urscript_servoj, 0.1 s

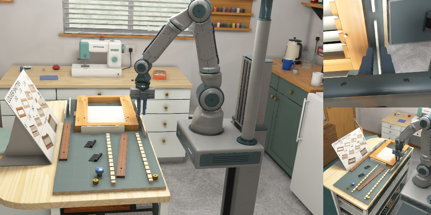R joints 8 6 -13 139 2 35 -111, 350 -110 85, 0 -1 -100, -100 2 0, 13. Torso joints 548. Base. Camera 624 1550 708, -21 -92 -33, -98 20 6
servoj([0.1476, 0.1052, -0.2186, 2.4217, 0.0290, 0.6176, -1.9416])
rq_move(225)
set_torso([0.548])
set_base([0.000, 0.000, 0.0000])

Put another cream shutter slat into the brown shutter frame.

servoj([0.1530, 0.1225, -0.2180, 2.4252, 0.0386, 0.5998, -1.9524])
set_base([0.000, 0.000, 0.0002])
